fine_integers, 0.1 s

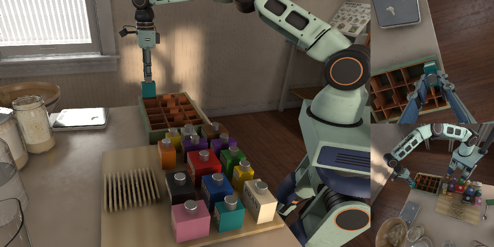R 679 -151 141, 0 0 -100, 50 -86 0, 25. Base. Camera 291 762 480, 21 -85 -49, -97 -25 2
67882,-15101,14121,30322,8207,19,2464,0,0,0

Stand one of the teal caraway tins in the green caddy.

67834,-15086,13621,30326,8208,18,100,2,0,0
